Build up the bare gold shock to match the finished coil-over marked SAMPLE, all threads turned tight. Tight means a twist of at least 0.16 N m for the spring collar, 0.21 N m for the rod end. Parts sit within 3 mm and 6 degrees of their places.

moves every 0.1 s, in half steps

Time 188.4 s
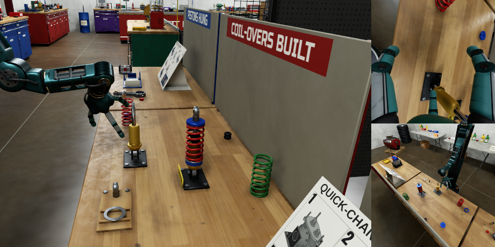C522 R438610529527583549596477486148t500416653i573542653m427542653e374558487

Rt500501500i499499500m501499500
Rt500502500i495497501m505497501
Rt500521506i494496501m506496501
Rt500523506i494496501m506496501
Rt500523505i494496501m506496501
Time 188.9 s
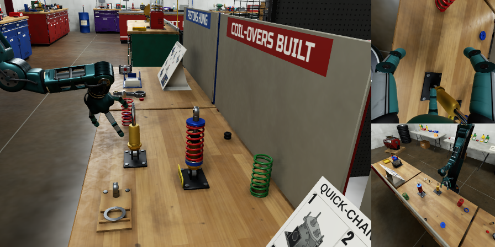C522 R438610529527583549596477487131t500432657i567539654m433539654e374558487

Rt500527502i494496501m506496501
Rt500530497i494496500m506496500
Rt500530495i495497500m505497500
Rt500529492i495497500m505497500
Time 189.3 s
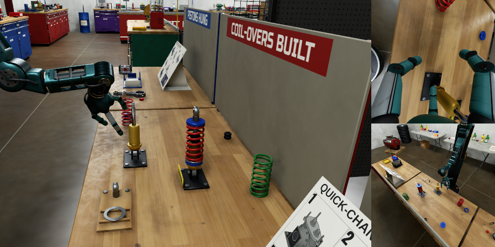C522 R438610529527583549596477487096t500467656i559534654m441534654e374558487

Rt500527488i495497499m505497499
Rt500525486i495497499m505497499
Rt500523484i495497499m505497499
Rt500520482i496497499m504497499
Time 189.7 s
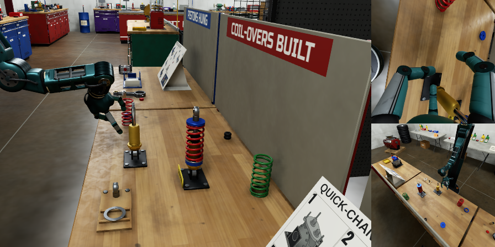C522 R438610529527583549596477487065t500500641i553531653m447531653e374558487

Rt500517484
R500492512499500497500t500514487
R500480530498500492500t500512490
R512468548491496479500t500511484
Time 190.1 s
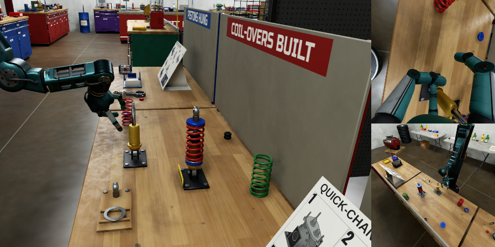C522 R438609532529582549596474487075t500521623i550529653m450529653e373558488

R534458558482488467500t500508488
R565454552472480460500t500504493
R590458536464476462500t500501496
R594466520460476469500t500500497
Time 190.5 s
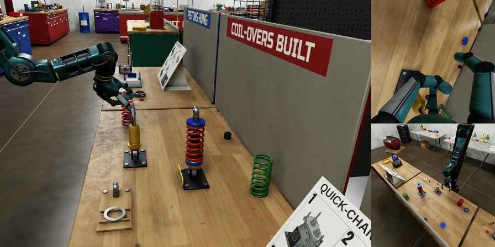C522 R450600541545581539586450505080t500528611i550529653m450529653e379554497

R580474508464480478500t500500496
R556482501472486485500t500500496
R536486501480492491500t500500496
R520492502489496496500t500500496
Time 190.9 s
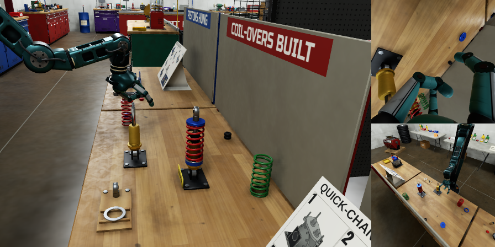C522 R463596542551582527578443526080t500528605i550529653m450529653e388546504

R509496500495498497500
R505500498496500498500t500500499
hold
Rt500500501
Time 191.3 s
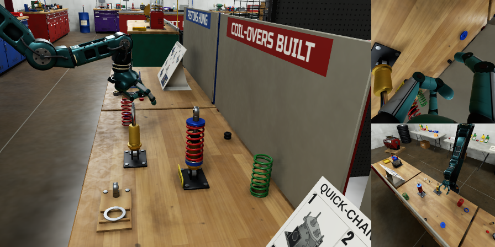C522 R465595542552582525577443528080t500528603i550529653m450529653e389545505

Rt500501502
hold
Rt500501502 B500500504
Rt500500502 B500500515
B500500530
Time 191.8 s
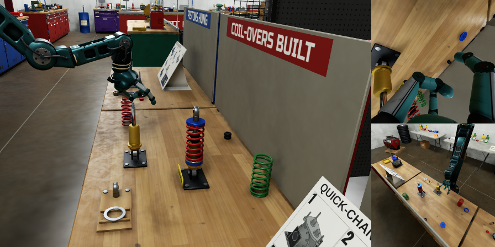C522 R464595544551582526577443529081t500530606i550529653m450529653e389545506

R498500504 B500500545
B500500558
R497500505 B500500568
B500500573
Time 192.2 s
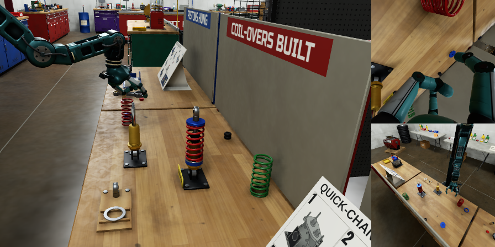C522 R451596566547582533572443540080t500529607i550529653m450529653e383545516

R499500502500498500500 B500500576
B500500576
B500500573
B500500565
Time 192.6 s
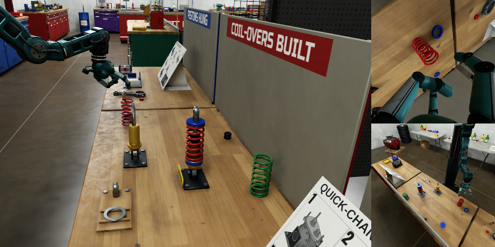C522 R427596592538582543561443555081t500529607i550529653m450529653e372545528

B500500555
R501498498 B500500542
B500500528
R502500496 B500500513
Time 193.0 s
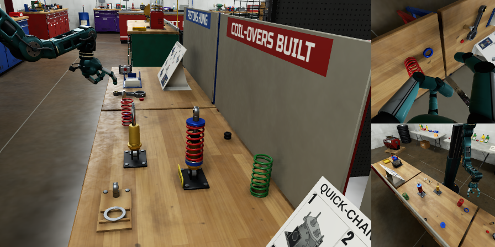C522 R411595604532582547553443563080t500529607i550529653m450529653e364545534

R505500496500502500500 B506500505
R504500497 B518500506
B532500512
B544501518
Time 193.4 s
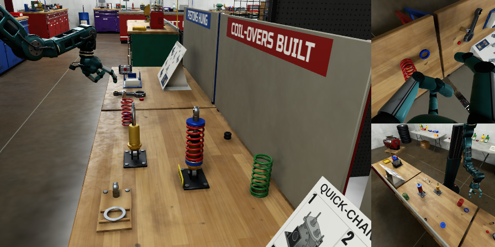C522 R411594610532582548552442563081t500529607i550529653m450529653e366545541

B554501522
B561501525
B566502526
B566502528
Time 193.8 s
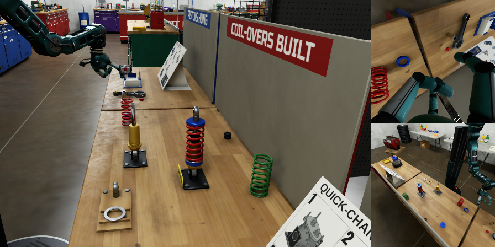C522 R413596639528582550548443567081t500529607i550529653m450529653e373545565

B563502525
R497500501 B556501522
B548501519
R500496496 B537501514
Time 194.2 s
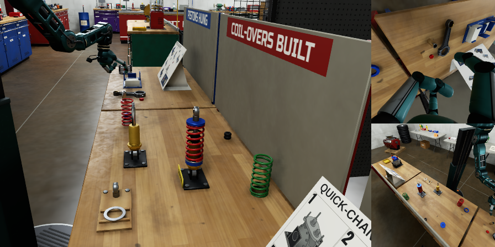C522 R413596666525582551543443570081t500529607i550529653m450529653e378545589

B523500509
B509500502
B501500492
B499500478
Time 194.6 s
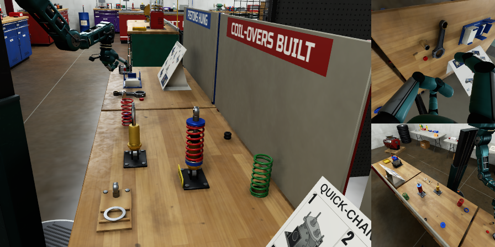C522 R414596672524582551542443571081t500529607i550529653m450529653e379545595

R500498496 B500500462
B500500448
R505504503 B500500437
B500500429
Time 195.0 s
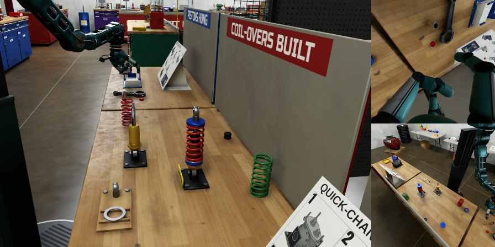C522 R434596661531582548551443564080t500529607i550529653m450529653e388545590

R502498496 B500500424
B500500423
B500500425
B500500432
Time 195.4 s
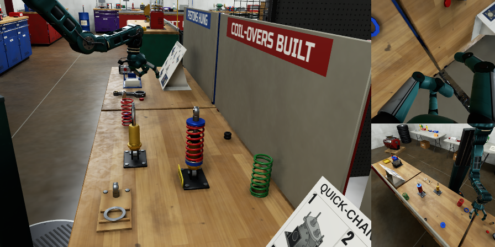C522 R461595638541582540564443551081t500529607i550529653m450529653e402545579

B500500440
B500500451
R497500501 B500500466
B500500481
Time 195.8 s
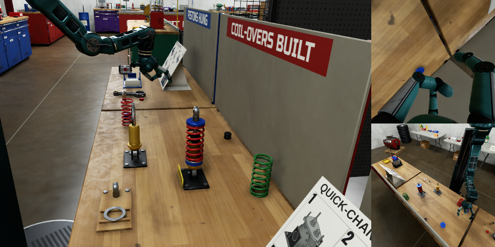C522 R477596621546582534571443541080t500529607i550529653m450529653e409545571

R496500503
R497500505
hold
hold
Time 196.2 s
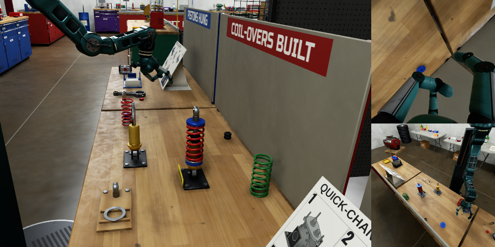C522 R477596620547582533571443541081t500529607i550529653m450529653e409545570

hold
hold
hold
hold
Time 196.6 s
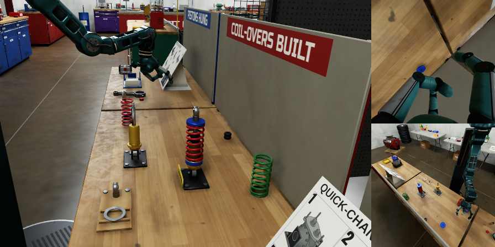C522 R477595620547582533571443541081t500529607i550529653m450529653e409545570

R481512506501504503500
R460526510503510504500
R432542515503518506500
R414552519505524507500
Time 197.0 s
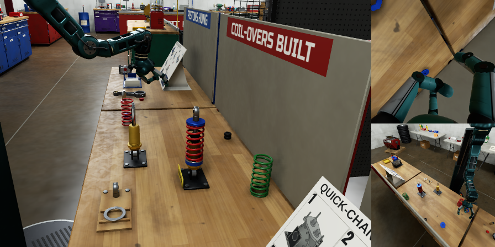C522 R470600622547583531575444535081t500529607i550529653m450529653e404549570

R399560522505528507500
R393564524502532505500
R393564521499534502500
R394564519496536498500
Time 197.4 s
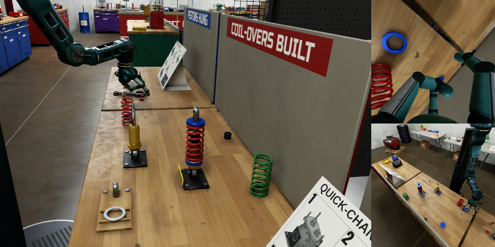C522 R449613626550584521583446516081t500529607i550529653m450529653e390556568

R397562512492540493500
R408558506488540489500
R425552495487540486500
R445544488490536485500
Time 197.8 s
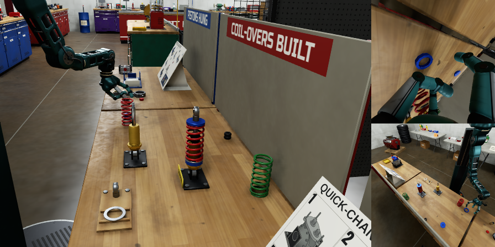C522 R430625627559580499580441497080t500529607i550529653m450529653e379559569

R468532487495528488500
R485522490499520490500
R495512493501512494500
R499506497501506498500
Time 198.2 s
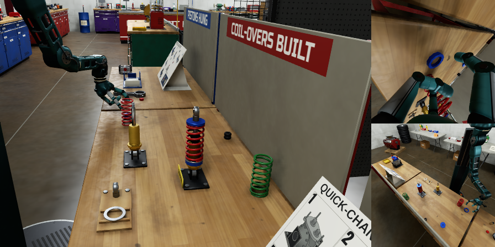C522 R425630624564576488574435486081t500529607i550529653m450529653e377559570

R499504497500502500500
hold
hold
hold
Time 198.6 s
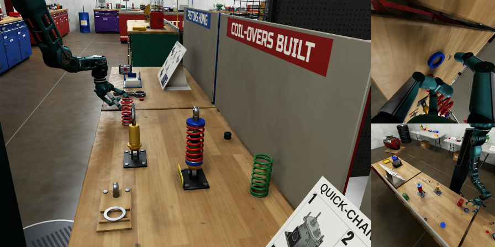C522 R425631624564576487574434485080t500529607i550529653m450529653e377559570

R511514497
R521530495
R524538493
R523538495
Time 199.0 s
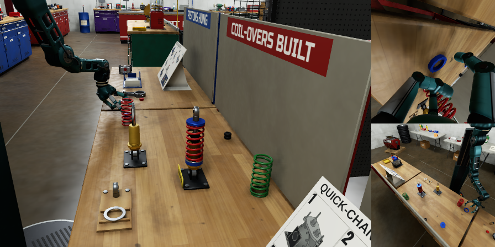C522 R429635623564576487574434486081t500529607i550529653m450529653e379558572

R518530496
R513522498
R505512498
R504508497
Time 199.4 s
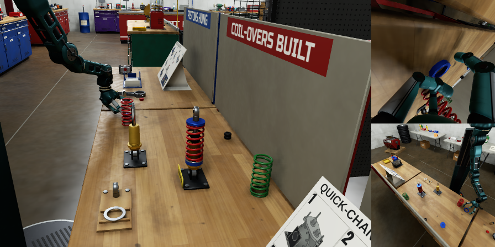C522 R431641622564576487574434486081t500529607i550529653m450529653e381556574

hold
hold
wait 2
Ri491495500m509495500
Ri488493501m512493501
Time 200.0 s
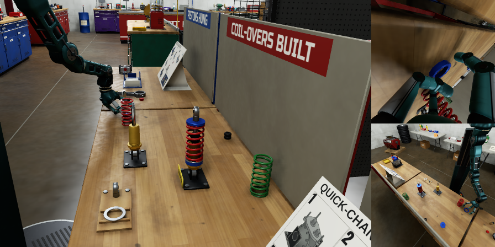C522 R432641622564576487574435486078t500529607i549528653m451528653e381556574

Ri489493501m511493501
Ri490494501m510494501
Ri489494500m511494500
Ri489494500m511494500
